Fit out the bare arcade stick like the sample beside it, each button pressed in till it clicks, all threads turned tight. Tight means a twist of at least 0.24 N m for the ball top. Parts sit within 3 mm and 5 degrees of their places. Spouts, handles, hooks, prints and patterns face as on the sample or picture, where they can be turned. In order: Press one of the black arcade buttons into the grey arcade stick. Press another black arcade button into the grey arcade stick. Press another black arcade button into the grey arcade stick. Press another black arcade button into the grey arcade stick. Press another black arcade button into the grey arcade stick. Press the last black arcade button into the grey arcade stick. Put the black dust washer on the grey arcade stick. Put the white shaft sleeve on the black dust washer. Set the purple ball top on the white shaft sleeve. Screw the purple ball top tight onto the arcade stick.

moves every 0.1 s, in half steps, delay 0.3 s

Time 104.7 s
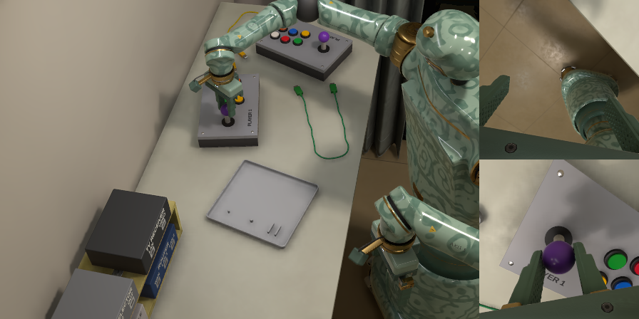C548 R456832591501600501430500571033e516771629 L544789425499600500473499596110e609748395

R500500502500390502500
R500498502500390502500
R502498500500392500500
R502498500500392500500e497488495
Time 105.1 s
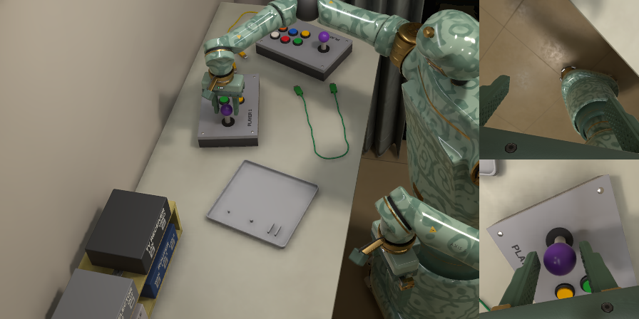C548 R455832591501600500400501501046e516769628 L544789425499600500473499596110e609748395

R500498500500390502500
R500500500500390502500
R502500500502392500500
R502498500502392500500
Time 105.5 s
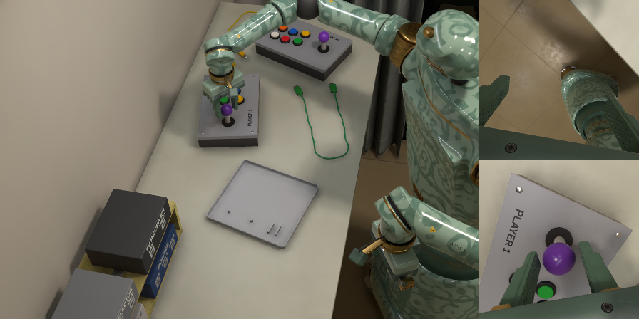C548 R456832591501600500425501434046e516768628 L544789425499600500473499596110e609748395

R500498500500390500500
R500498500500390500500
R500498500500390502500e500488498
R502500500500390502500
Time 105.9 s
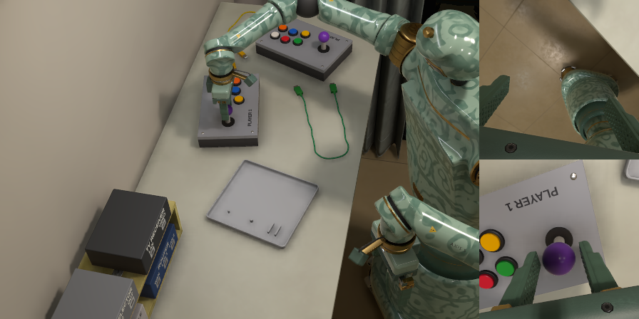C548 R456832591500600501509501400046e516766628 L544789425499600500473499596110e609748395

R502500500500392500500
R502500500500392500500
R500498500500390500500
R500498502500390500500
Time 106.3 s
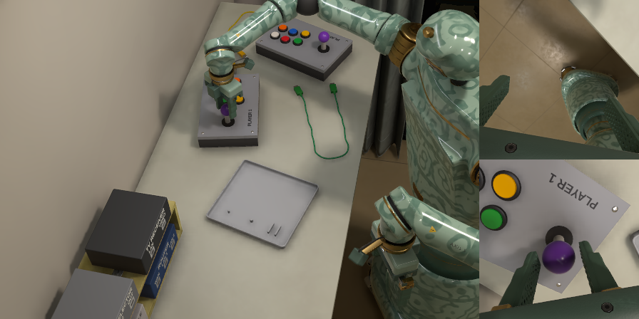C548 R456832591500600501580500440046e516764627 L544789425499600500473499596110e609748395

R500498500500392500500
R502498500500392500500
R502498500500396500500
R502500500500414500477
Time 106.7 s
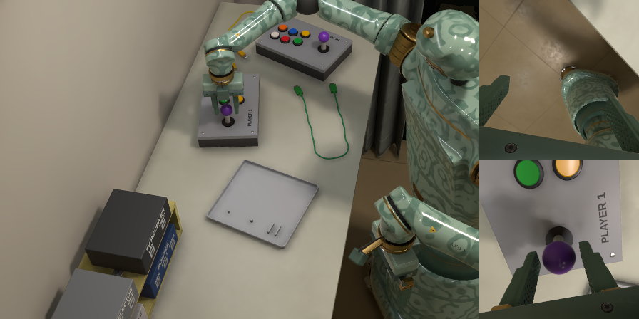C548 R455832591500600500598500519046e516763627 L544789425499600500473499596110e609748395

R500500500500484500500
R500500500500558500500
R500500500500598500500e502496500
R500500500500608500500
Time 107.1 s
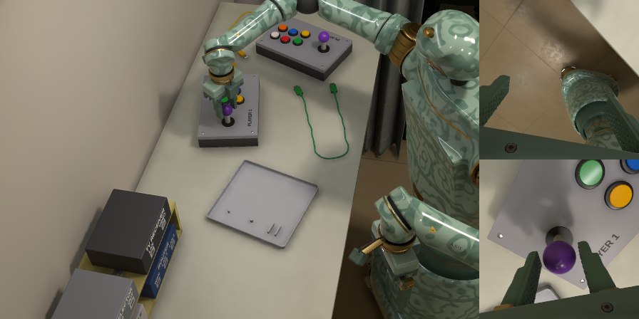C548 R456832591501600500566499575034e516763627 L544789425499600500473499596110e609748395

R500500500500610500500
R500500500500610500500
R502500500500610500500
R502500500500610500500
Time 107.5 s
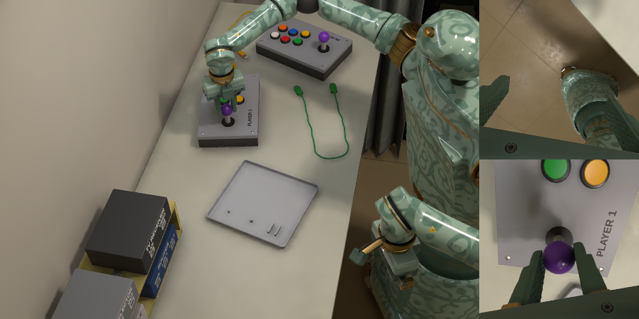C548 R455832591500600500599500513033e516763627 L544789425499600500473499596110e609748395

R502500500500608500500
R502500500500608500500
R502500500498610500500
R502500500498610500500
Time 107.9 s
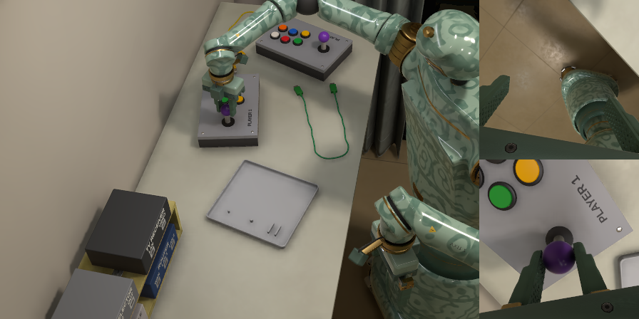C548 R455832591500600501576500435033e516764627 L544789425499600500473499596110e609748395

R502500498498608500500
R502500498498610500500
R502498498498610500500
R502498498498608500500e502502502
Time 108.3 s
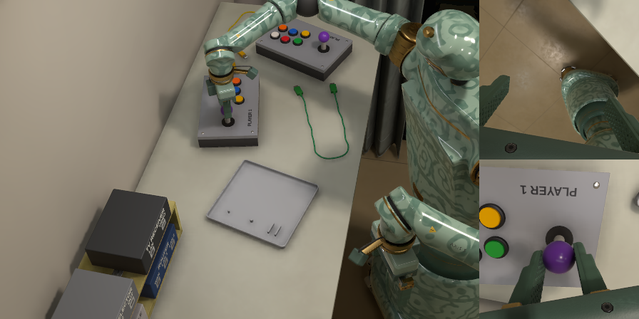C548 R455832591500600501513501401033e516766628 L544789425499600500473499596110e609748395

R502498498498610500500
R502498498498610500500
R502498498498610502500
R502498498498608502500
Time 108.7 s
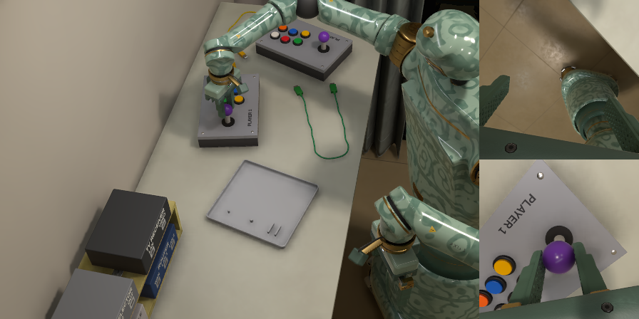C548 R455832591500600501428501430033e516767628 L544789425499600500473499596110e609748395

R500498498498608502500
R501498496498608502500
R500498498498606502500
R500498498498594502500
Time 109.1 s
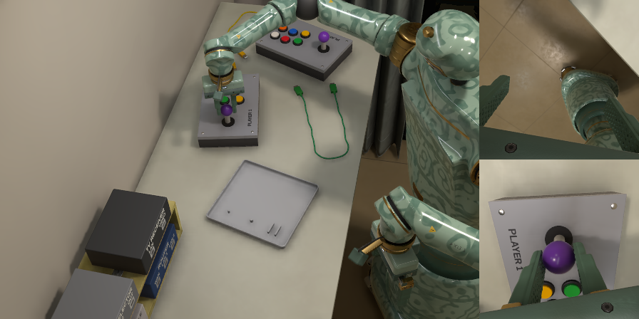C548 R456832591501600501400501507033e516769628 L544789425499600500473499596110e609748395

R500498498498558502500
hold
hold
hold
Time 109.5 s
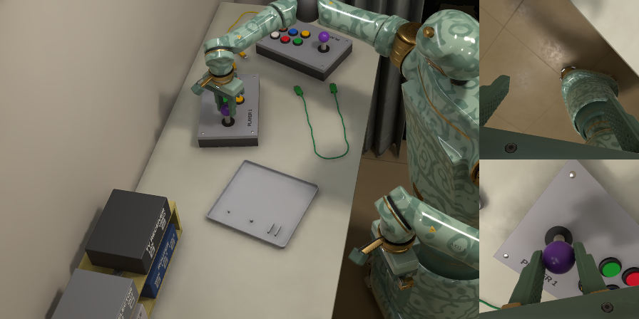C548 R456832591501600501426500568033e516771629 L544789425499600500473499596110e609748395

R498498498500458502513e502488500
R498498498500416502500
R500498498500396502500
R500500500500392502500
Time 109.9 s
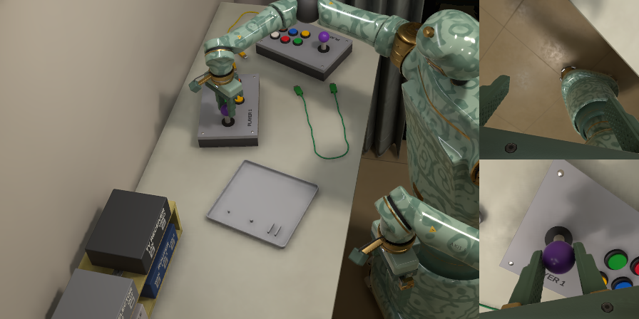C548 R456832591501600501430500571033e516770628 L544789425499600500473499596110e609748395

R502500502500392500500
R502498500500390500500
R500498500500390500500
R500500500500390500500
